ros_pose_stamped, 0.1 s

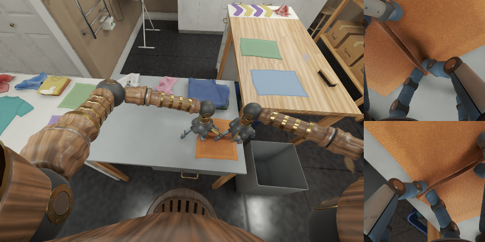R 533 -286 823, 0 0 -100, 98 19 0, 3, tips 0 -7 177, 116 0 177, -1 15 179, -115 0 177. L 531 -75 824, 0 0 -100, -98 -18 0, 2, tips 0 8 178, 116 0 177, 0 -13 179, -116 0 177. Base. Head 5 58. Camera 105 4 1671, 52 5 -85, 9 -100 0
right_pose: {position: {x: 0.5335, y: -0.2863, z: 0.8230}, orientation: {x: -0.638, y: -0.770, z: 0.002, w: 0.001}}
right_gripper: {position: 0.0028}
right_thumb: {thumb_x: 0.0000, thumb_y: -0.0071, thumb_z: 0.1769}
right_index: {index_x: 0.1157, index_y: -0.0001, index_z: 0.1769}
right_middle: {middle_x: -0.0007, middle_y: 0.0153, middle_z: 0.1787}
right_ring: {ring_x: -0.1152, ring_y: 0.0000, ring_z: 0.1768}
left_pose: {position: {x: 0.5307, y: -0.0754, z: 0.8238}, orientation: {x: 0.768, y: -0.640, z: 0.002, w: 0.000}}
left_gripper: {position: 0.0020}
left_thumb: {thumb_x: 0.0000, thumb_y: 0.0083, thumb_z: 0.1775}
left_index: {index_x: 0.1161, index_y: 0.0000, index_z: 0.1768}
left_middle: {middle_x: 0.0005, middle_y: -0.0133, middle_z: 0.1790}
left_ring: {ring_x: -0.1156, ring_y: 0.0000, ring_z: 0.1772}
base: {forward: 0.0000, left: 0.0000, turn_left: 0.000}
head: {pan: 0.087, tilt: 1.013}

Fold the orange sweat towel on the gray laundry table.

right_pose: {position: {x: 0.5347, y: -0.2873, z: 0.8388}, orientation: {x: -0.638, y: -0.770, z: 0.003, w: 0.001}}
right_gripper: {position: 0.0000}
right_thumb: {thumb_x: 0.0000, thumb_y: 0.0213, thumb_z: 0.1554}
right_index: {index_x: 0.1156, index_y: -0.0002, index_z: 0.1770}
right_middle: {middle_x: 0.0003, middle_y: -0.0294, middle_z: 0.1420}
right_ring: {ring_x: -0.1157, ring_y: 0.0000, ring_z: 0.1767}
left_pose: {position: {x: 0.5318, y: -0.0755, z: 0.8409}, orientation: {x: 0.768, y: -0.640, z: 0.001, w: 0.001}}
left_gripper: {position: 0.0000}
left_thumb: {thumb_x: 0.0000, thumb_y: -0.0210, thumb_z: 0.1550}
left_index: {index_x: 0.1156, index_y: 0.0000, index_z: 0.1770}
left_middle: {middle_x: -0.0005, middle_y: 0.0316, middle_z: 0.1405}
left_ring: {ring_x: -0.1155, ring_y: 0.0000, ring_z: 0.1773}
head: {pan: 0.085, tilt: 1.013}
